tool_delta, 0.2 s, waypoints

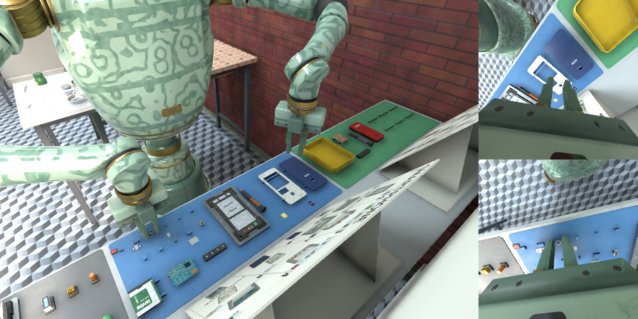R -213 523 370, 0 100 -1, 80 0 60, 16. L 141 429 550, 0 100 -1, 92 -1 -40, 20. Base. Camera 542, -1 64 76, 100 1 0

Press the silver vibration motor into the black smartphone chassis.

R500500500500500500500 L500500500 B500500500
